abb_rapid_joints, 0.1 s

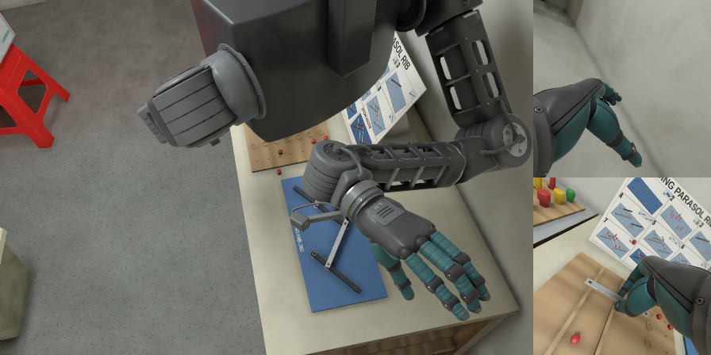R joints -48 6 -97 69 -83 -57 64, -338 147 80, -1 0 -100, 43 90 0, 1, tips 15 36 124, 16 60 125, 6 44 71, -10 40 63. L joints 53 -6 -80 111 -43 -104 65, 446 -154 505, 84 0 -55, -55 0 -84, 96, tips 15 12 123, 21 -106 124, 4 -106 125, -13 -107 122. Torso joints 535. Base. Camera 507 -376 1048, -52 25 -82, 56 82 -11
T_ROB_R: MoveAbsJ [-47.5,5.8,-97.3,69.0,-82.6,-56.8,64.2], vmax, fine, tool0;
T_ROB_R: g_MoveTo 1.1;
T_ROB_R: Set_thumb [14.6,35.7,124.2];
T_ROB_R: Set_index [15.6,59.6,125.3];
T_ROB_R: Set_middle [6.5,44.0,71.0];
T_ROB_R: Set_ring [-10.0,40.2,63.3];
T_ROB_L: MoveAbsJ [52.9,-6.0,-80.4,111.2,-42.6,-103.7,64.7], vmax, fine, tool0;
T_ROB_L: g_MoveTo 96.0;
T_ROB_L: Set_thumb [15.0,12.0,123.1];
T_ROB_L: Set_index [21.1,-105.7,124.2];
T_ROB_L: Set_middle [4.0,-106.2,125.3];
T_ROB_L: Set_ring [-12.6,-106.9,121.5];
Set_torso [535.0];
Set_base [0.0,0.0,0.0];

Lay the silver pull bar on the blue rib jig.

T_ROB_R: MoveAbsJ [-46.5,12.3,-95.3,81.3,-80.1,-56.7,59.0], vmax, fine, tool0;
T_ROB_R: g_MoveTo 0.0;
T_ROB_R: Set_thumb [14.8,38.9,123.5];
T_ROB_R: Set_index [15.7,56.7,124.5];
T_ROB_R: Set_middle [6.4,43.8,70.8];
T_ROB_R: Set_ring [-10.0,40.2,63.8];
